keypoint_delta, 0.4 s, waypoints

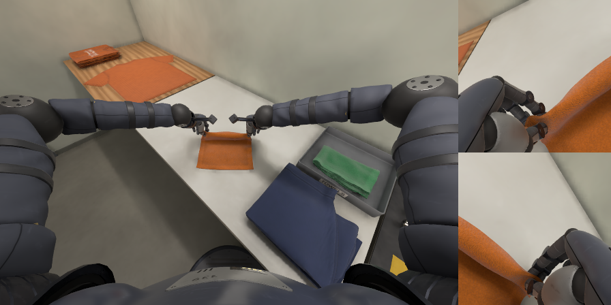R 90 502 504, -5 100 4, -3 -4 100, 0, tips 14 43 122, 16 59 126, 4 57 125, -12 51 122, -28 53 109. L -120 503 508, 5 100 3, -14 4 -99, 0, tips 20 -45 122, 29 -59 126, 4 -53 124, -12 -51 122, -28 -53 110. Base. Head 0 52. Camera 564, 0 78 62, 100 0 0

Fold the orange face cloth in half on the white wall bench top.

R500501459498498532498493531t505528485i504477491m501491496r500500500l500500500 L497502460504499530503494530t500472484i491521490m501505498r500499500l501501500
